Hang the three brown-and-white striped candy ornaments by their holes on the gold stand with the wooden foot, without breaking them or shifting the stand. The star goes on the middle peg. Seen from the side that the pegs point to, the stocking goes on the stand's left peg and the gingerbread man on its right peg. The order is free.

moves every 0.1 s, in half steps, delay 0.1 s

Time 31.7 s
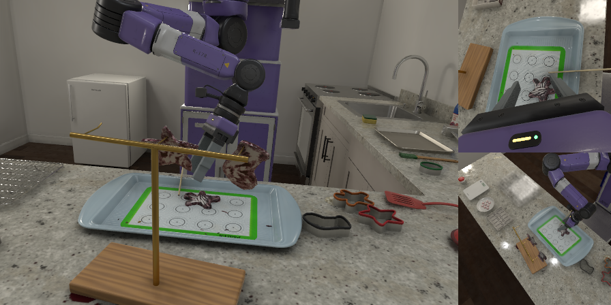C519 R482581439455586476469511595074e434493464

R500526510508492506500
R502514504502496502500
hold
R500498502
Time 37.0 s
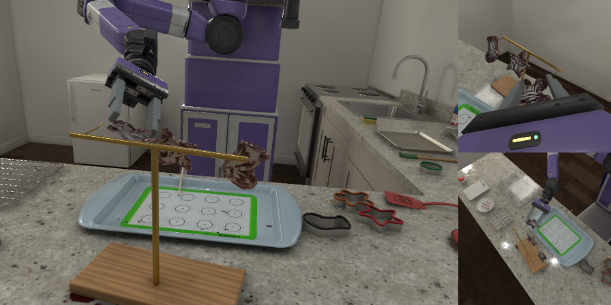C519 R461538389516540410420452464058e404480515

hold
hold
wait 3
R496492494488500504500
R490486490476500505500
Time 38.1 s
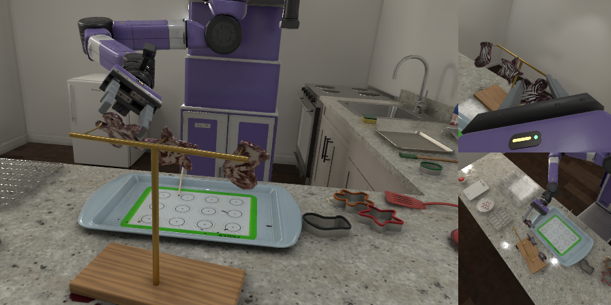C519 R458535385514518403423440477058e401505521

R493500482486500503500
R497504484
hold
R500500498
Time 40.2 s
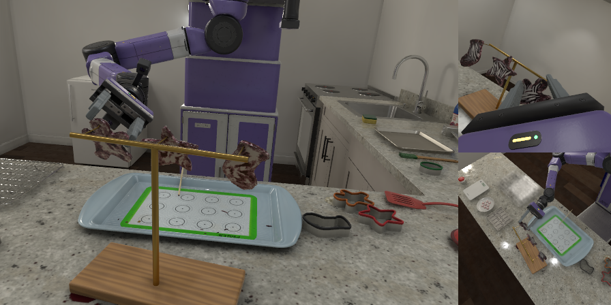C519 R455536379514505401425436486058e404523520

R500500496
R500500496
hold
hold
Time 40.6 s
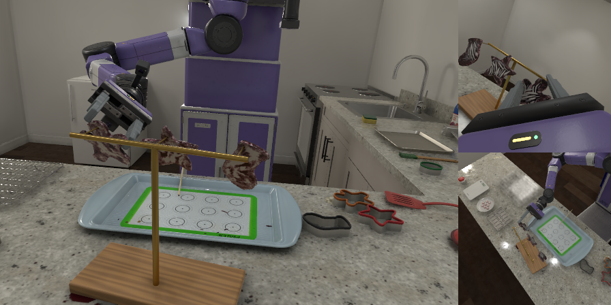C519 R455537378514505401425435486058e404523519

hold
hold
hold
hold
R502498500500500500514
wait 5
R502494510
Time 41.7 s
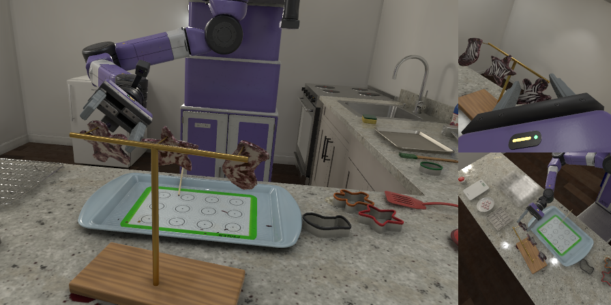C519 R455537377514505401425436486072e404523519

R507486524
R512478543e491486532
R516474561e488482546
R517474567e488480550
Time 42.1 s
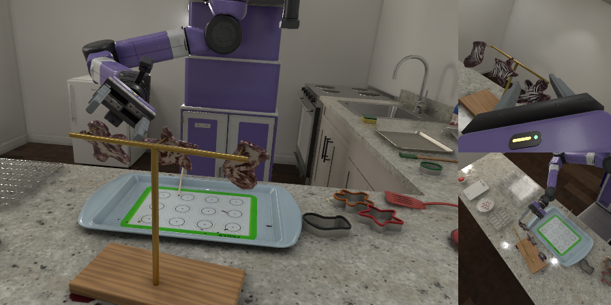C519 R456535382514505401425435486072e403521523

R516476561e492484544
R512482546e495488536
R509488532e497492524
R505492518e497496516
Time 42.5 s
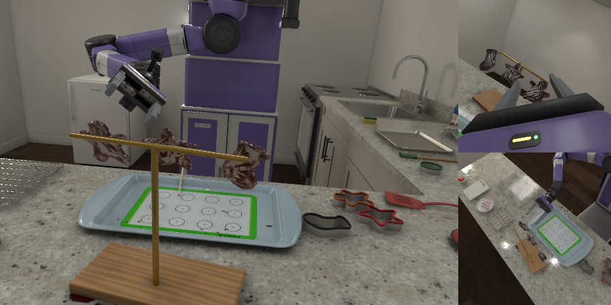C519 R459531394514505401425435486072e401518532

Re500500506
hold
R502498500
hold
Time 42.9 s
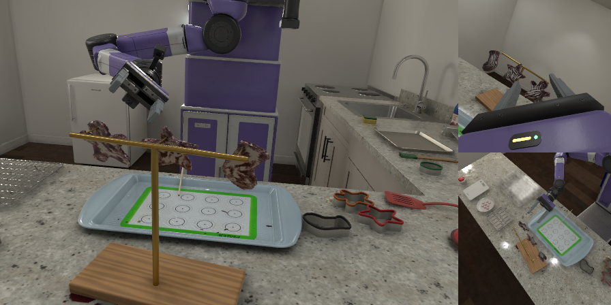C519 R459530397514505401425436486072e401517534

hold
hold
hold
hold
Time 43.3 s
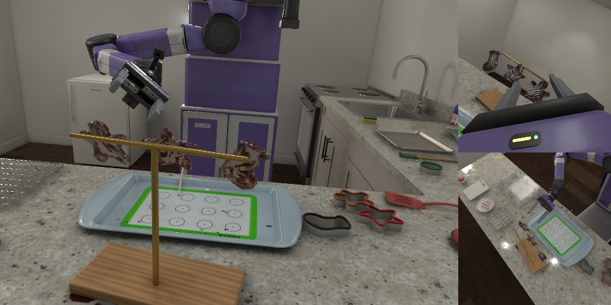C519 R460530397514505401425436486072e401517534

hold
hold
hold
hold
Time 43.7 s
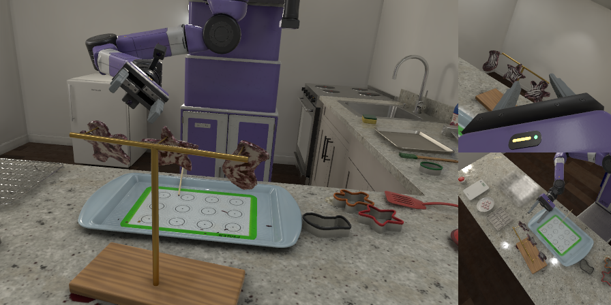C519 R460530397514505401425436486072e401517534

done
